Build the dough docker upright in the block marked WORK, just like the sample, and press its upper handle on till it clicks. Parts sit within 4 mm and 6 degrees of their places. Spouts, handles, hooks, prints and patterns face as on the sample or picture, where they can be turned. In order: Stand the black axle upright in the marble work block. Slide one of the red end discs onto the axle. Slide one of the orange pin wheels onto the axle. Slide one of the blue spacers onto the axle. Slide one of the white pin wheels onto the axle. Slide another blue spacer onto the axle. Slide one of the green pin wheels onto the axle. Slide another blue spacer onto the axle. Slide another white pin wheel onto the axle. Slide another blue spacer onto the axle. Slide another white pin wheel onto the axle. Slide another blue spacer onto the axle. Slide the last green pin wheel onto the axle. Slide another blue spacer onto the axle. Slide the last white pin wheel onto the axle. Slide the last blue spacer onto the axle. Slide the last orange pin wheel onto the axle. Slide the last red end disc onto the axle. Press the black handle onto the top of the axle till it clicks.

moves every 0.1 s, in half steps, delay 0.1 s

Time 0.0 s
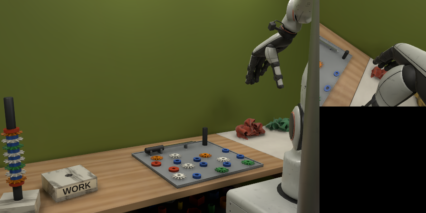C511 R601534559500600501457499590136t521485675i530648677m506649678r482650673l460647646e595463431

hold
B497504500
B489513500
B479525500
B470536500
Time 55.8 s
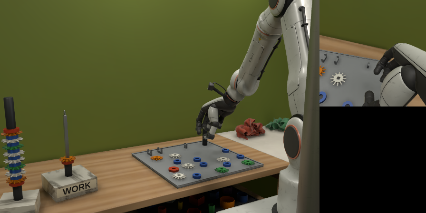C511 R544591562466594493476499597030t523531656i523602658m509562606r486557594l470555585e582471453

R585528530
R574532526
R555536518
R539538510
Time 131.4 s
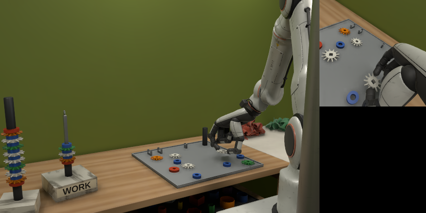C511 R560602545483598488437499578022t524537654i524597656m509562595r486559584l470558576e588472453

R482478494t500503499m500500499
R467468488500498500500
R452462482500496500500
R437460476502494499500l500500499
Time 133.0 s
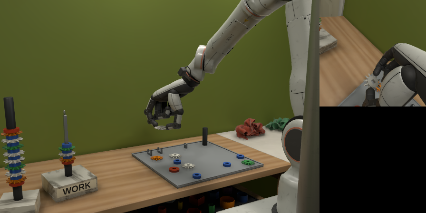C511 R500572524487598488422497562021t524537654i524597656m509562595r486559585l470558577e576464431

R404458466502488503500
R407458466502488503500
R407458466500488503500m500500501
R407458466500488503500
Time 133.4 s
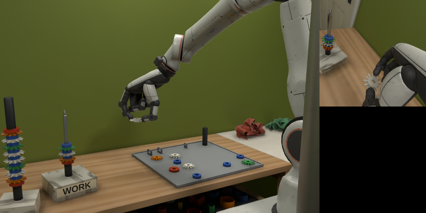C511 R477562516488599488415496553021t524537654i524597656m509562595r486559585l470558577e571465431

R407460466502490503500
R407460464502490503500
R409460462501490502500
R412462463500492503500
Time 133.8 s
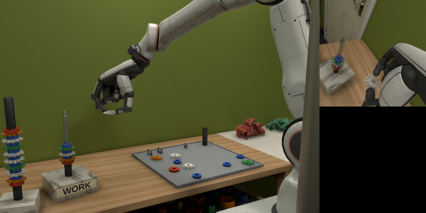C511 R456553508489599488411496546021t524537654i524597656m509562596r486559585l470558577e564467433

R416466465501492504500
R431474468
R442480469500496503500
R456486474m500500499
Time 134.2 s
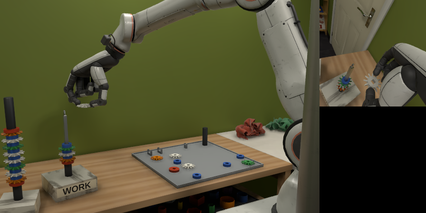C511 R437546500489599488409495541021t524537654i524597656m509562596r486559585l470558577e556469436

R470492478
R485498484501500502500m500500498r500500499l500500499
R495498491t500503499i500497499r500500498
hold
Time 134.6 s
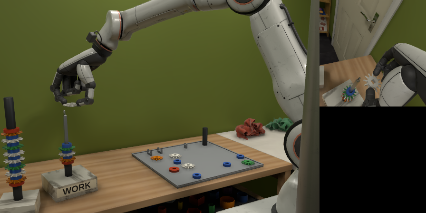C511 R429545496490599488408495540021t524537654i524597656m509563595r486559585l470558577e552471436

R504498499500500503500
hold
R503496500
R501496494
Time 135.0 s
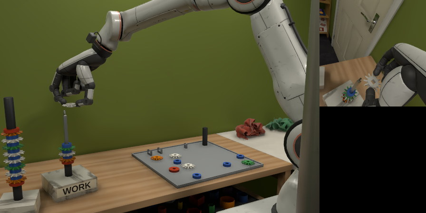C511 R429545495489599488408494540021t524537654i524597656m509562594r486559584l469558576e553471435

R496498482
R492498473500502500500
R489498470
R492500473
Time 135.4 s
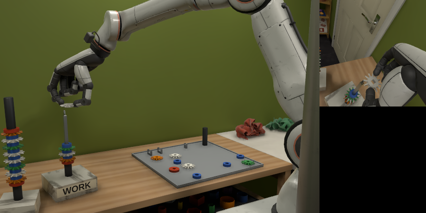C511 R428545492488599488409494540021t524537654i524597656m509562594r486559584l469558576e553470434

R498502481
R501504489
R501508494
R502510499
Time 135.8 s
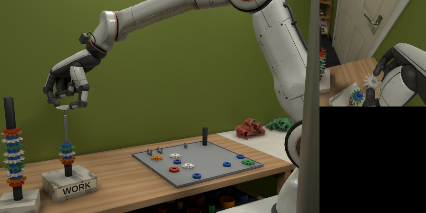C511 R426546488489599488409494540021t524537654i524597656m509562594r486559584l469558576e553470433

R504514499
R504514499
R502514499
R502512499
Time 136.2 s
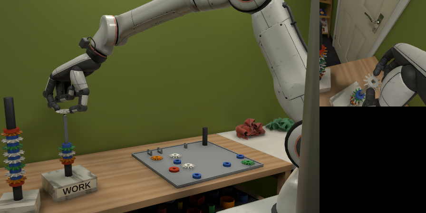C511 R426549488488599488409494540021t524537654i524597656m509562594r486559584l469558576e552470433

R502512499
R503508500
R503502500
hold
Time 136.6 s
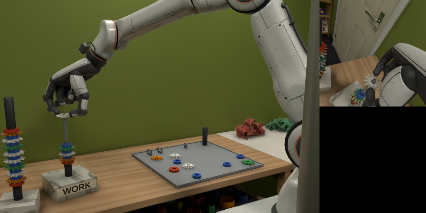C511 R426552488488599488409494540021t524537654i524597656m509562594r486559584l469558576e551471434

hold
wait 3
R506496501
hold
R503498500
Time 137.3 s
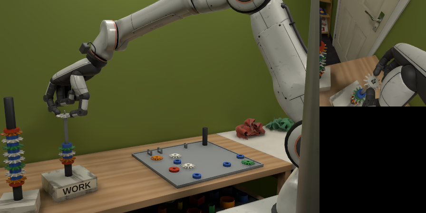C511 R426552488488599488409494540021t524537654i524597656m509562594r486559584l469558576e552471434

hold
R502500499
R503510498
R503522498
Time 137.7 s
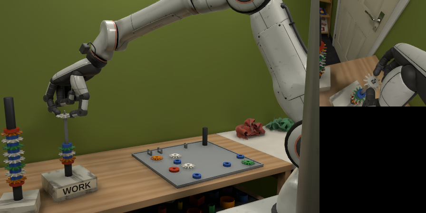C511 R426552488488599488409494540021t524537654i524597656m509562594r486559584l469558576e551471434

R504536499
R503544500
R503552500
R502554499
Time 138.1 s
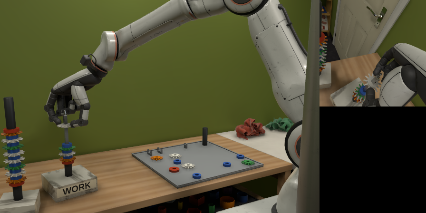C511 R426561488489599488409495540021t524537654i524597656m509562594r486559584l469558576e550471435

R503546498
R504536499
R504524499
R504518499
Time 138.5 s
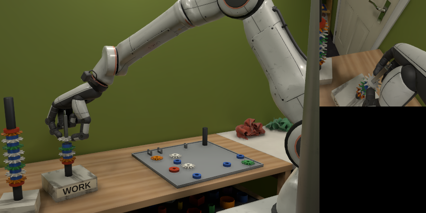C511 R426571488489599488409495540021t524537654i524597656m509562594r486559584l469558576e548473436

R502508499
hold
hold
hold
R503496500i500498499m500500501r500500501
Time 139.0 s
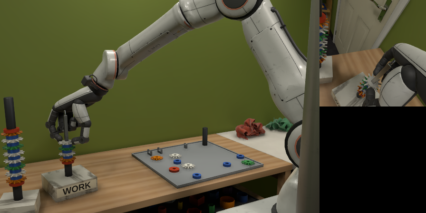C511 R426573488488599488409494540021t524537654i524597656m509562594r486559584l469558576e547474437

R503494500t500499501i500501500m500500505r500499503l501500502
Rt499495501i499504501m500500509r500496505l500500505
R503492500t499494502i499505502m500500509r500496506l500500505
R505486506m500500506r500498504l500500504
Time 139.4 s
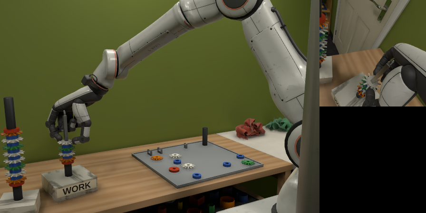C511 R426573488489599488409494540025t523534655i523600657m509562601r486556588l469557580e547473437

R511480517r500500503
R518482532r500501502l500499502
R528486545r500501502
R546494548500504500500r500501502l501499501
